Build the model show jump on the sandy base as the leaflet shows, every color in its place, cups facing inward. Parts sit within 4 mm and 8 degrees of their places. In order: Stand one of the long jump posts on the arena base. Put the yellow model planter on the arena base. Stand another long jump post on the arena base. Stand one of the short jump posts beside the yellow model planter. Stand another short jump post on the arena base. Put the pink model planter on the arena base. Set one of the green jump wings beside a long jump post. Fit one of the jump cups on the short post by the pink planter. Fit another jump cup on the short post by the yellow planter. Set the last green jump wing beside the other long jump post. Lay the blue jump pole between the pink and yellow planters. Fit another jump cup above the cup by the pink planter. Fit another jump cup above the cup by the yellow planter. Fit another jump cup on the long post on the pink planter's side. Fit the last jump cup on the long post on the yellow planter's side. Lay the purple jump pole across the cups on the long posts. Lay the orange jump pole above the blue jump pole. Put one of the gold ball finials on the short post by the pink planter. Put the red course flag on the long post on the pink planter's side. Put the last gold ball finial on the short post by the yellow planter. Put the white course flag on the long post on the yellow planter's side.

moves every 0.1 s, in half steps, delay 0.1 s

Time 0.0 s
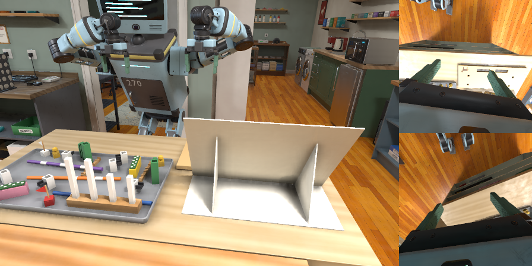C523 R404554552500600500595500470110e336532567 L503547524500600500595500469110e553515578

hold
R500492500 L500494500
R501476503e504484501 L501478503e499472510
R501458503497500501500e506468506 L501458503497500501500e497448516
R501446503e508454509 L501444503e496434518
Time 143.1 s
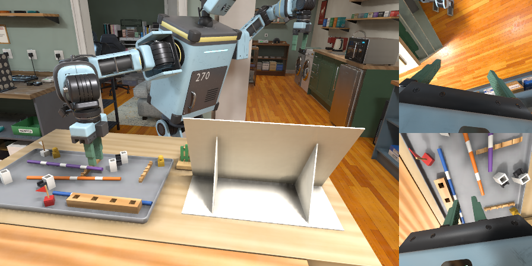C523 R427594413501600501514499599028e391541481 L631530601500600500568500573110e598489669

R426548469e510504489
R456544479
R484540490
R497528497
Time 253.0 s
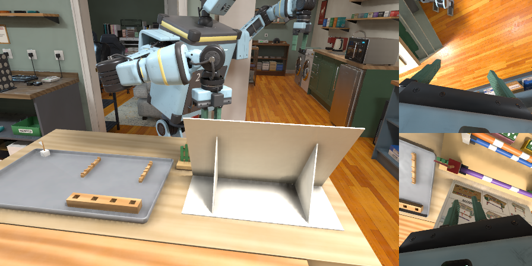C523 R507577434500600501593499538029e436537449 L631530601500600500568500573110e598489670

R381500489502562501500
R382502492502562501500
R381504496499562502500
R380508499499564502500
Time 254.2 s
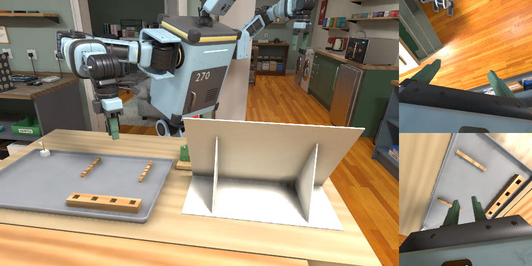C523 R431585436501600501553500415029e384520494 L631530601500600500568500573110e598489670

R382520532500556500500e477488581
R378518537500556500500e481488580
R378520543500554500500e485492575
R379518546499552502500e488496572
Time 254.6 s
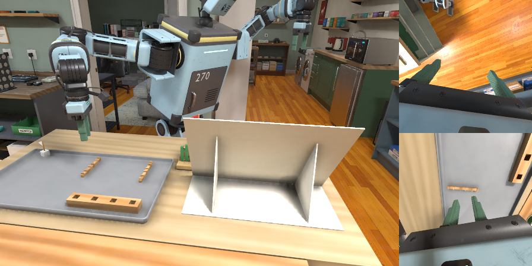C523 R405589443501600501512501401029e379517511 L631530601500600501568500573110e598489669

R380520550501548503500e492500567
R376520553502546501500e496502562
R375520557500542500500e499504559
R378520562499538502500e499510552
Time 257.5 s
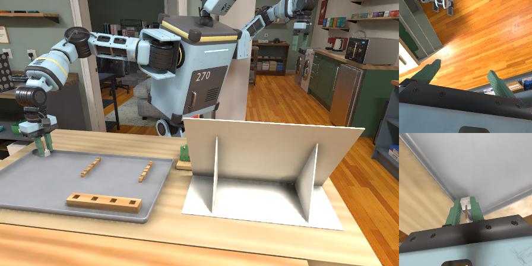C523 R356615466501600502454502411022e376520527 L632530602500600500568500573110e598489670

hold
R497508495496500501500
R497494495
R497470495
R505446497500498500500
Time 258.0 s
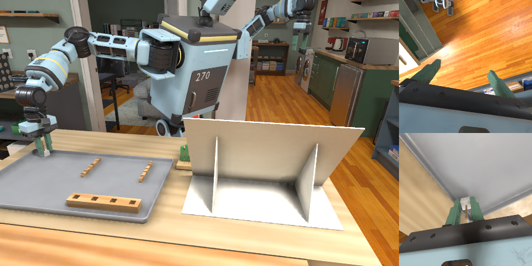C523 R356615466501600501454501411022e376519527 L631530601500600501568500573110e598489670

R532442487500492500500
R563454471500484500500
R593466456500474500500e506474481
R615470448500466500500e508480471
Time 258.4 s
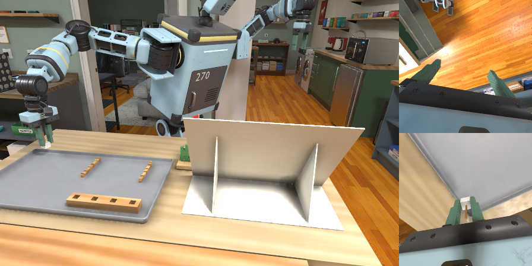C523 R362604463500600500460500408022e378512528 L631530601500600500568500573110e598489670

R621470448500460500500e507482460
R622472452501456498500e507486454
R623472455501452498500e506492451
R620472458500450500500e510500446
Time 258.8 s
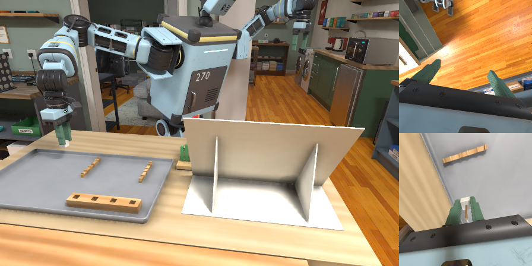C523 R388598452500600500488500401022e379508520 L631529601500600501568500573110e598489670

R619470460500448500500e510504444
R616472463501446498500e510510438
R617470466501444498500e512514432
R614472469500444500500e517518430
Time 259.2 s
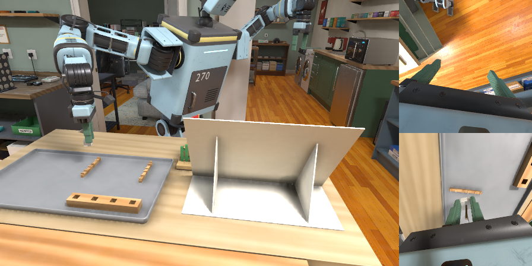C523 R413591444500600501527500404022e381508508 L631530601500600501568500573110e598489669

R615472471500442500500e523524425
R616472474500440500500e529530419
R616470476501440498500e531534420
R613472477501440498500e538540418
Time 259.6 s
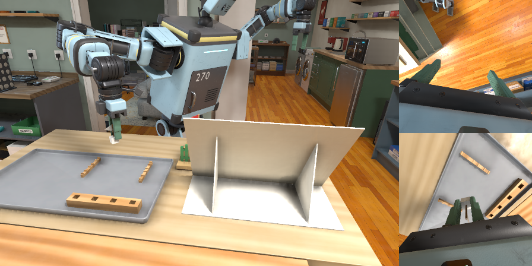C523 R438585438500600501565501424022e386513492 L631530601500600501568500573110e598489669

R615472480500440500500
R613472483500440500500
R613472485500440500500
R614472488500438500500
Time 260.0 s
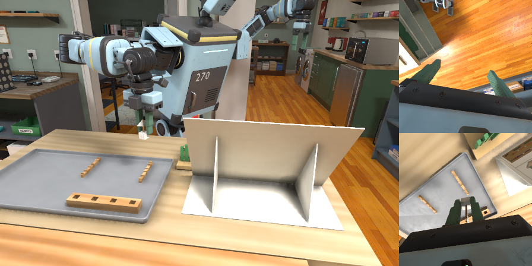C523 R459580434500600501589501455022e397523474 L631530601500600501568500573110e598489669

R615472490500438500500
R615472490500440500500
R616474493500440500500e610542438
R615476497500440500500
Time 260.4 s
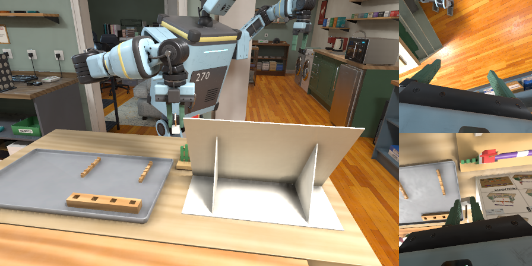C523 R484573432500600501600500500022e417535457 L631530601500600501568500573110e598489669

R617482497501440498500e612510457
R620492501501440498500e608490467
R621494503498442499500e606474475
R623494506496442499500e609476484
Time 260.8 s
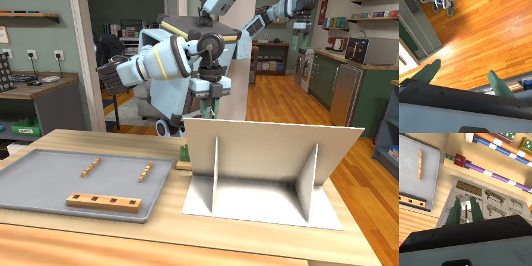C523 R512569431500600502587499549022e441538447 L631530601500600501568500573110e598489669

R622500507499444497500e611476491
R626498509499446497500e614474501
R629502512500448500500e619482511
R630500514499452497500
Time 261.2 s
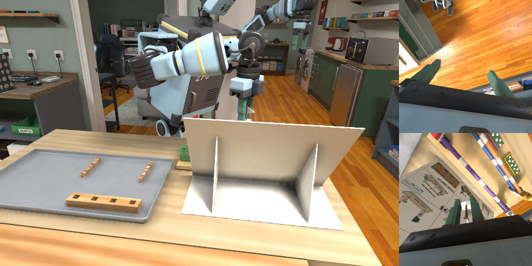C523 R539568433499600501560500580022e466532446 L631530601500600501568500573110e598489669

R633502518499454497500
R631500519499458497500
R622502520498464499500
R609506520500470500500
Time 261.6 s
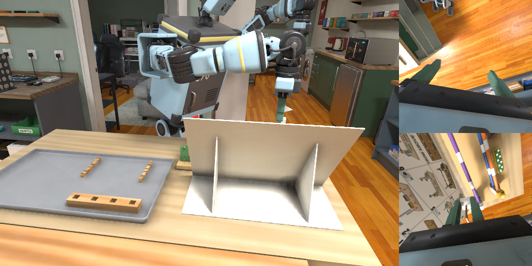C523 R567568437500600501529499596022e494529453 L631530601500600501568500573110e598489669

R579520516501480498500
R545532509499490497500
R519534500499496497500
R505520497
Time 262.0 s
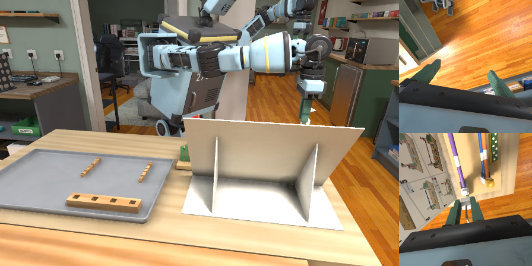C523 R585571441500600500513500599022e512528465 L631530601500600501568500573110e598489669

R501508498
R500504500
hold
hold
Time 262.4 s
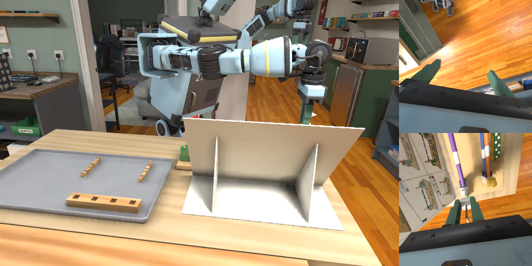C523 R585574440501600500512500599022e513529465 L631530601500600501568500573110e598489669

hold
R494502500
R487502502499500502500
R483508501
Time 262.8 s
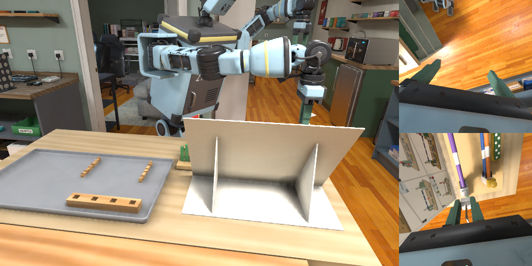C523 R584574440500600500512500599022e512530464 L631530601500600501568500573110e598489669

R485514501
R489516501
R494516500
R498518499
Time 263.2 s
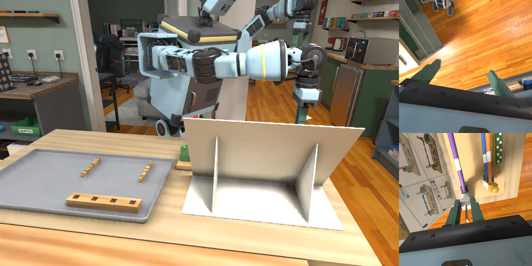C523 R582577440500600500512500599022e508532461 L631530601500600501568500573110e598489669

R500520500
R500518500
R500516500e496500499
R500510500
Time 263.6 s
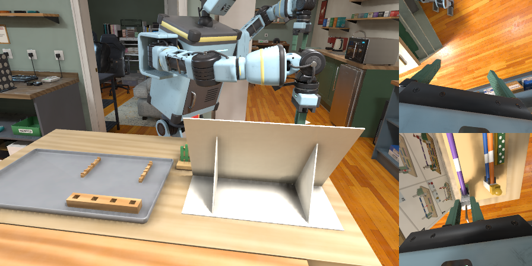C523 R581581441500600500512500599022e508534461 L631530601500600501568500573110e598489670

R500504500
hold
hold
R500502500502500501517
hold
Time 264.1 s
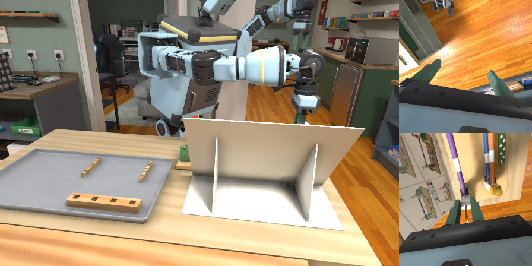C523 R582581441500600500512500599022e507533461 L631530601500600501568500573110e598489669

R500502500500500500500
hold
hold
hold
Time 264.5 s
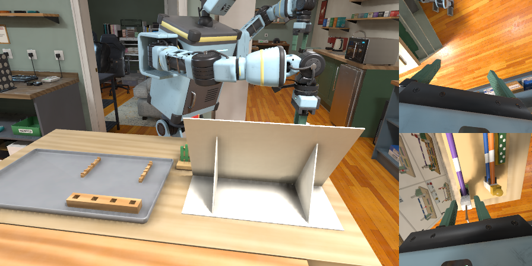C523 R582582441500600500512500599039e507534461 L631530601500600501568500573110e598489669

R500484500
R500464500
R499440502
R497430503
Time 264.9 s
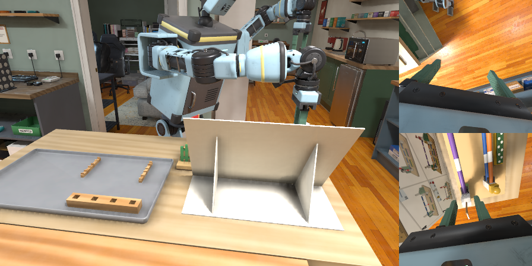C523 R581576440500600500512500599039e508532461 L631530601500600501568500573110e598489669

R482436515
R467450529
R445466543
R433476555e423490459
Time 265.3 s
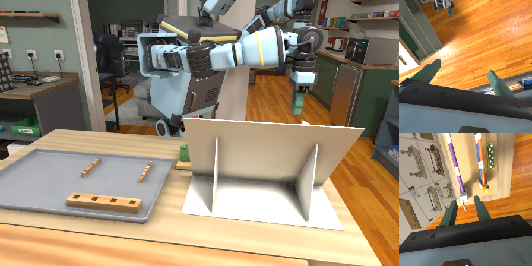C523 R577564445500600500512500599039e504527459 L631530601500600501568500573110e598489670

R419482565e412476460
R409484575e408470467
R403486581502500501500e412482472
R402486583e420492479
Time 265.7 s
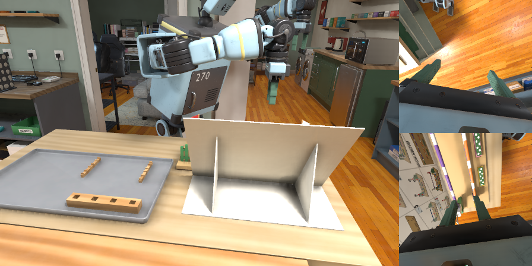C523 R558560459500600499512501599039e486523450 L631530601500600500568500573110e598489669

R405490580e431498485
R412490574e440496490
R430500559e454502493
R452508541e470504496
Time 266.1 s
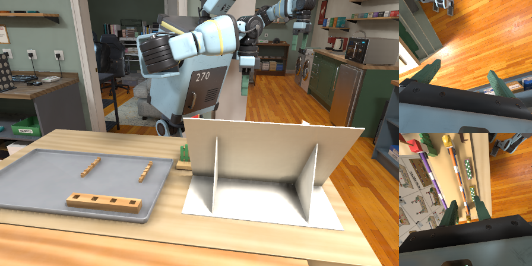C523 R539558475500600499512501599039e471522447 L631530601500600501568500573110e598489670

R475510523
R490510509
hold
hold
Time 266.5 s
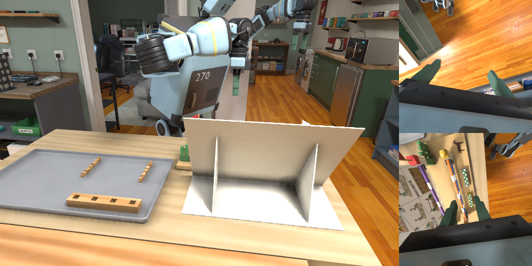C523 R534560479500600500512500599039e466522446 L631530601500600501568500573110e598489670

hold
hold
hold
hold
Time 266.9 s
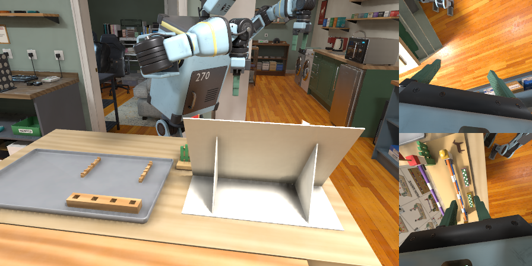C523 R534560479500600500512500599039e466522446 L631530601500600501568500573110e598489669

hold
hold
hold
hold
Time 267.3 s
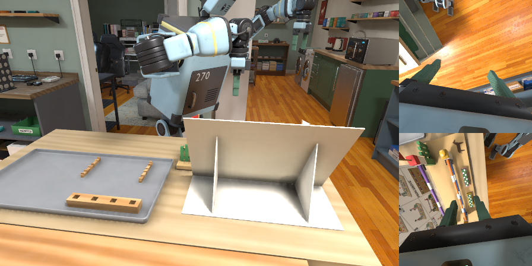C523 R534560479500600500512500599039e466522446 L631530601500600501568500573110e598489669

done
